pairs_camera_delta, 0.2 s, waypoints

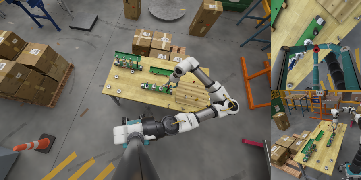R 309 -37 909, 1 36 93, -9 93 -36, 14, tips 0 -11 199, 12 8 199, -12 7 199. Base. Camera 1045, -1 -36 -93

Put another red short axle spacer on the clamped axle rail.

position x=-35 y=-23 z=+3 rotation rx=+0.4 ry=-0.5 rz=-0.1 grip=-14 thumb thumb_x=+0 thumb_y=+11 thumb_z=-4 index index_x=-16 index_y=-8 index_z=-6 middle middle_x=+18 middle_y=-11 middle_z=-8 | base forward=+0 left=+1 turn_left=+0.0
